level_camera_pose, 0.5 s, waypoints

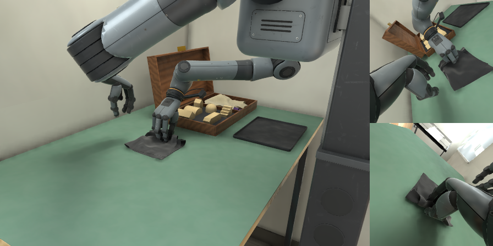R -48 426 1015, -4 100 -9, -54 -10 -84, 10, tips 17 30 124, 24 56 125, 6 57 125, -13 40 67. L -192 323 983, 0 100 -1, -54 0 -84, 30, tips 17 -24 123, 26 -70 125, 6 -70 125, -13 -40 67. Base. Camera 1224, 1 34 94, 100 -4 0
R488606504496600491446490416010t500500500i500500500m500500500r500500500 L452581496500600499446500416030t500500500i500500500m500500500r500500500 B500500500

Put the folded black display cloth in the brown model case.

R488607504496600491446490416000t500503500i500493500m500490500
